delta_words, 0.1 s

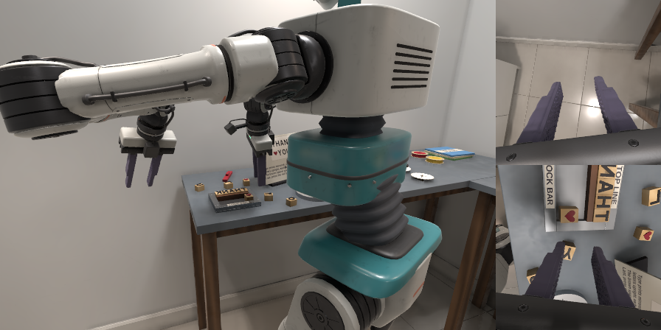R 36 292 823, 4 96 28, -22 -27 94, 39. L -309 261 714, -39 87 30, 81 17 56, 46. Base. Camera 1174, 0 29 96, 100 1 0

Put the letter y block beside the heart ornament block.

R right 7 up 1 away 2 tipaway 2 cw 22 tipleft 7 L up 1 B500500500
